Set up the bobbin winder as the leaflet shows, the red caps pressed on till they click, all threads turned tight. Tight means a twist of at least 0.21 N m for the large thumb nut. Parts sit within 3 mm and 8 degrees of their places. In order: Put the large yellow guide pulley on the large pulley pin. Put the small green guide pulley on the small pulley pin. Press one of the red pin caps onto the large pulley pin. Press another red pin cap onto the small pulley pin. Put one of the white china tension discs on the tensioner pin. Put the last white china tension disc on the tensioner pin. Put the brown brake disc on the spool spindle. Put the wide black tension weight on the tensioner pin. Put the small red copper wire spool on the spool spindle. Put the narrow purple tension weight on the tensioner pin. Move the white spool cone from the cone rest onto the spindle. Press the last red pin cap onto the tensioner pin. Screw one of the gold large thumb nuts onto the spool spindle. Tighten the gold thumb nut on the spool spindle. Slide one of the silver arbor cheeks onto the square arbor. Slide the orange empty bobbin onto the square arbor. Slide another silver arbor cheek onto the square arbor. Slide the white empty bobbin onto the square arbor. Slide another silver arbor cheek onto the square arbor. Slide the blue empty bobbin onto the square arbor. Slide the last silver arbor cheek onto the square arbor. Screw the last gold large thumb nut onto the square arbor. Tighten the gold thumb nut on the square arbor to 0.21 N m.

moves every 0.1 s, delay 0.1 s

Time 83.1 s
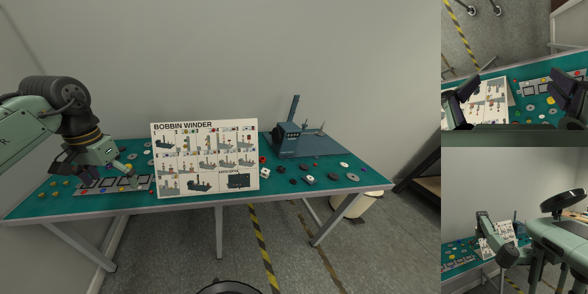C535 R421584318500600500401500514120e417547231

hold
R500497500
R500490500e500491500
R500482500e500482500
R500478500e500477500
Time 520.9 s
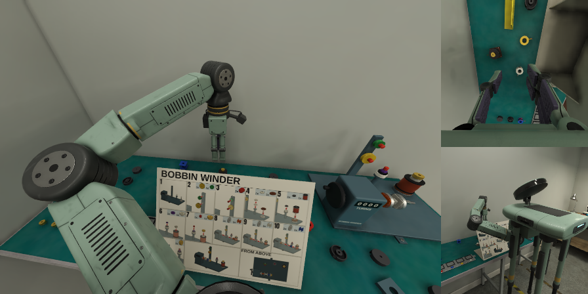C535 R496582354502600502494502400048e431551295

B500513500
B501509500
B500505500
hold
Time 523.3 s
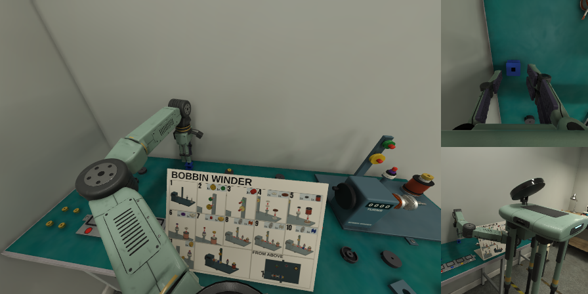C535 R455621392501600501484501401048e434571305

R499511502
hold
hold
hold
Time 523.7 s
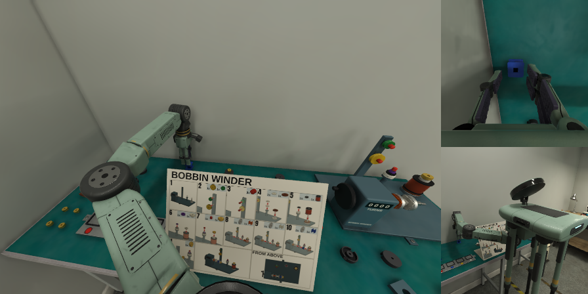C535 R455623393500600502484502401048e434572305

R500508499
R501516498500500499500
R500519498
R500515499
R500508499
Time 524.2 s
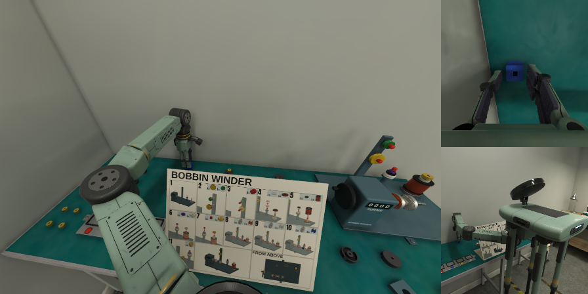C535 R455629392501600502484502401048e433575304

R501503500
hold
R500500500500500500483
hold
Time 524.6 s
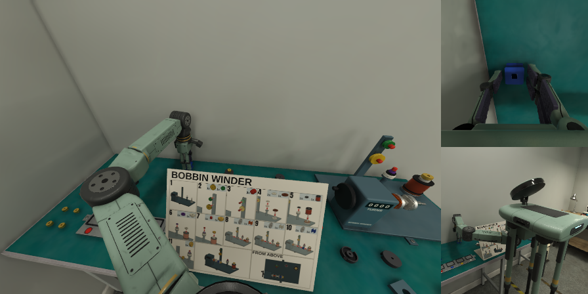C535 R455631392501600502484502401047e433576304

hold
hold
hold
hold
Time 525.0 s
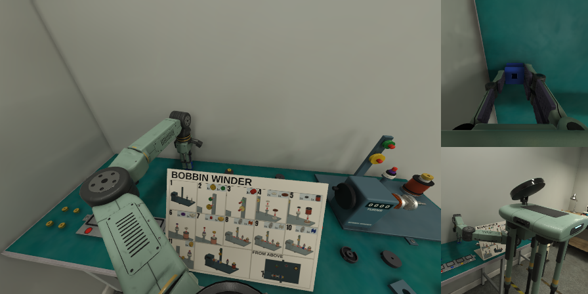C535 R455631392501600502484502401035e432576304

R500500500500500500495
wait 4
R500492500
R500482500
R500469500
R500460500
R500452501
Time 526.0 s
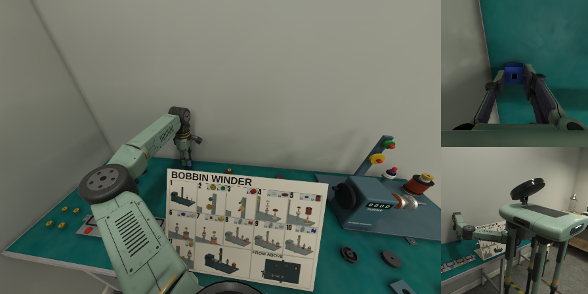C535 R455624392501600502484502401035e433572304

R500450500
R500449500
R500449500
R500448500
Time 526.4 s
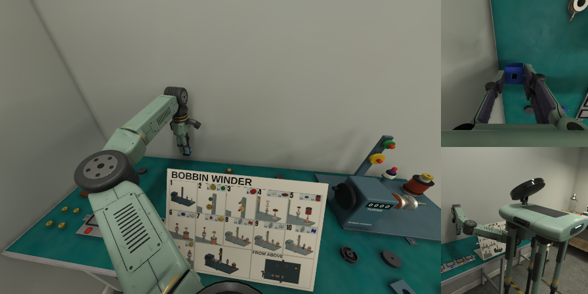C535 R455604392501600502484502401035e437562305

R500450500
R501453500
R501457500
R500468500
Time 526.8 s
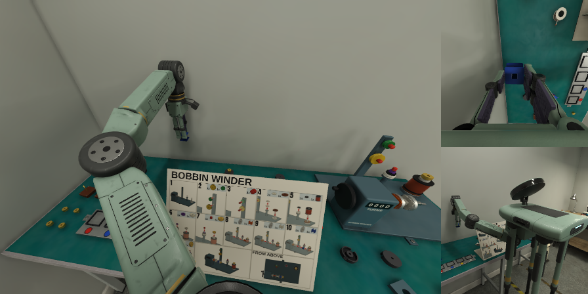C535 R455582392502600502484502401035e444552307

R500479500
R499491500
hold
hold
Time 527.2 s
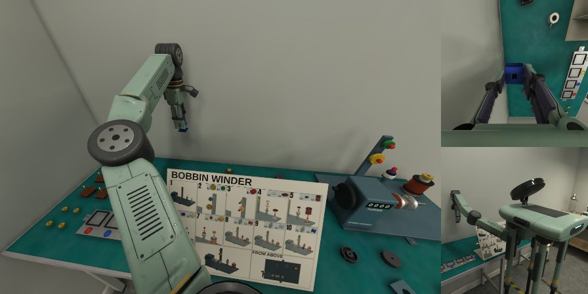C535 R455572392501600502484502401035e449547308

hold
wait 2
B500499500
B500497500
B499495500
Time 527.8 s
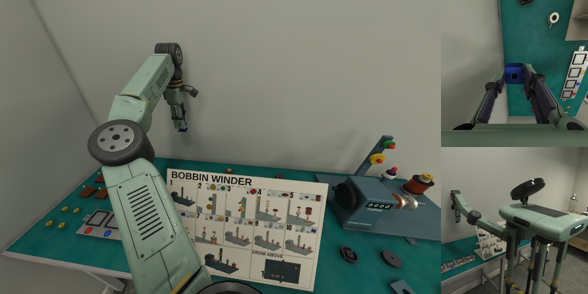C535 R455573392501600502484502401035e449547308

B499494500
B498492500
B498490500
B498488500
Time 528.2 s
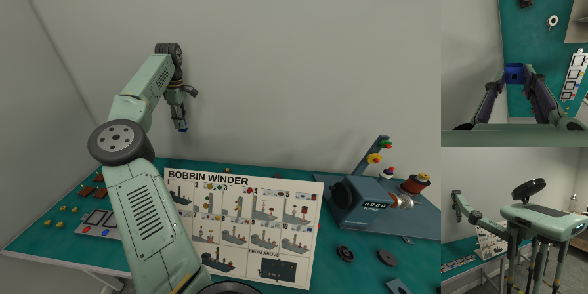C535 R455573392501600502484502401035e448547309

B498487500
B497485500
B497482500
B497480500
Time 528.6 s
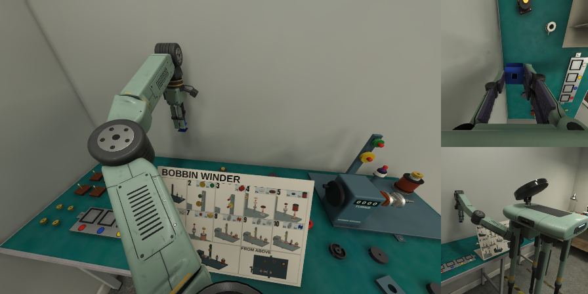C535 R455573392501600502484502401035e448547309

B496479500
B496478500
B496477500
B496475501
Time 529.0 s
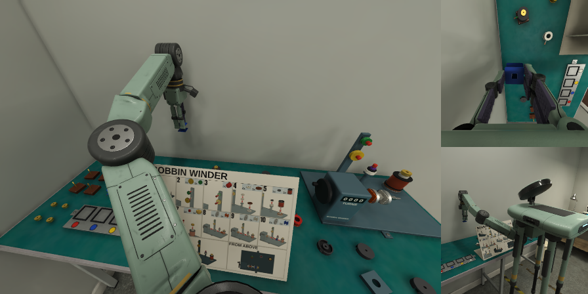C535 R455573392501600502484502401035e449547309

B495473501
B494471500
B494469500
B494468500
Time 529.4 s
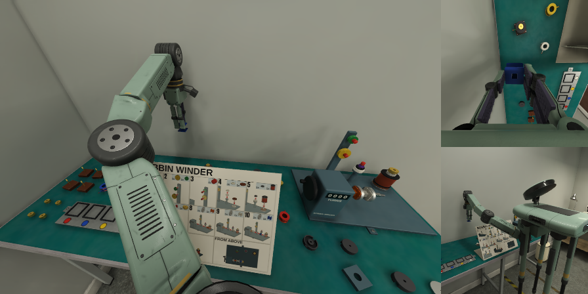C535 R455573392501600502484502401035e447547309

B494466500
B494465500
B494464500
B494464500
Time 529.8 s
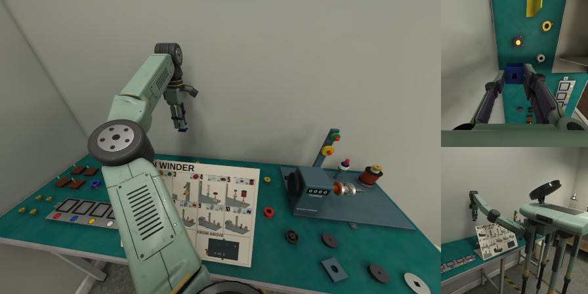C535 R455573392501600502484502401035e448547308

B493463500
B493461501
B493460501
B493458500
